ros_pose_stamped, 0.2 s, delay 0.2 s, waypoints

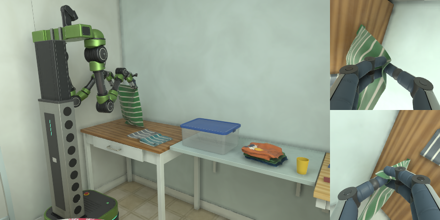R 570 -141 1184, 61 -7 -79, -73 -44 -52, 0, tips 0 -3 140, 12 6 145, -12 5 144. L 605 137 1184, 61 -8 -79, 79 16 59, 0, tips 0 6 142, 12 -6 144, -12 -6 144. Base. Camera -1059 -1561 1400, 81 55 -20, 56 -83 -2
right_pose: {position: {x: 0.5700, y: -0.1412, z: 1.1836}, orientation: {x: -0.797, y: 0.509, z: -0.293, w: 0.140}}
right_gripper: {position: 0.0000}
right_thumb: {thumb_x: 0.0000, thumb_y: -0.0028, thumb_z: 0.1402}
right_index: {index_x: 0.0115, index_y: 0.0063, index_z: 0.1449}
right_middle: {middle_x: -0.0115, middle_y: 0.0050, middle_z: 0.1441}
left_pose: {position: {x: 0.6048, y: 0.1374, z: 1.1839}, orientation: {x: 0.621, y: 0.714, z: 0.180, w: 0.270}}
left_gripper: {position: 0.0000}
left_thumb: {thumb_x: 0.0000, thumb_y: 0.0061, thumb_z: 0.1421}
left_index: {index_x: 0.0115, index_y: -0.0059, index_z: 0.1444}
left_middle: {middle_x: -0.0115, middle_y: -0.0063, middle_z: 0.1443}
base: {forward: 0.0000, left: 0.0000, turn_left: 0.000}

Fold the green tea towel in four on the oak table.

right_pose: {position: {x: 0.5396, y: -0.1408, z: 1.1705}, orientation: {x: -0.814, y: 0.507, z: -0.257, w: 0.118}}
right_thumb: {thumb_x: 0.0000, thumb_y: 0.0098, thumb_z: 0.1331}
right_index: {index_x: 0.0115, index_y: -0.0086, index_z: 0.1370}
right_middle: {middle_x: -0.0115, middle_y: -0.0084, middle_z: 0.1371}
left_pose: {position: {x: 0.5737, y: 0.1378, z: 1.1702}, orientation: {x: 0.629, y: 0.723, z: 0.160, w: 0.237}}
left_thumb: {thumb_x: 0.0000, thumb_y: -0.0111, thumb_z: 0.1314}
left_index: {index_x: 0.0115, index_y: 0.0089, index_z: 0.1370}
left_middle: {middle_x: -0.0115, middle_y: 0.0088, middle_z: 0.1370}
base: {forward: 0.0001, left: 0.0003, turn_left: 0.000}
